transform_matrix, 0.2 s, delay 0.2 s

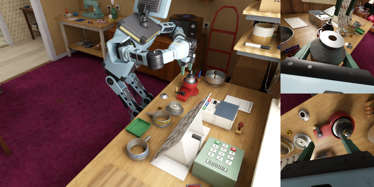R 505 -105 972, -1 -1 -100, 31 95 -1, 83. L 435 113 922, 49 -81 -34, -85 -52 1, 85. Base. Camera 790 -1383 1687, -38 72 -58, 90 44 -3
right matrix: -0.950 0.313 -0.013 0.505 0.314 0.950 -0.007 -0.105 0.010 -0.011 -1.000 0.972; gripper: 0.083
left matrix: 0.182 -0.854 0.488 0.435 -0.281 -0.520 -0.806 0.113 0.942 0.010 -0.335 0.922; gripper: 0.085
base: 0.000 0.000 0.000

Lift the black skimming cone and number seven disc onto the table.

right matrix: -0.911 0.412 -0.002 0.530 0.412 0.911 -0.003 -0.042 0.000 -0.004 -1.000 0.963
left matrix: 0.181 -0.854 0.488 0.435 -0.281 -0.520 -0.807 0.113 0.942 0.009 -0.334 0.923; gripper: 0.070
